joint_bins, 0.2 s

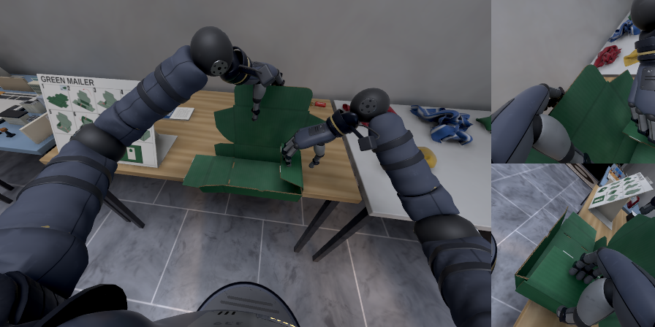R joints 53 30 -35 98 84 -95 -38, 504 -105 896, 0 1 -100, 1 100 1, 52, tips 15 13 124, 21 81 126, 4 80 125, -13 81 122, -28 82 110. L joints 77 28 -54 105 55 -75 33, 582 12 1044, 24 -18 -95, -78 55 -30, 96, tips 15 12 123, 21 -105 124, 4 -106 125, -12 -107 121, -28 -104 102. Torso joints 592. Base. Head 8 49. Camera 127 11 1301, 65 9 -75, 14 -99 0

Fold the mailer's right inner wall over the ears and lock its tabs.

128 128 128 128 128 128 128 141 128 128 128 128 128 128 128 128 128 128 128 128 128 128 128 128 128 128 128 128 128 128 255 128 128 128 128 130 129 128 128 128 128 128 128 128 128 128 128 128 128 128 128 128
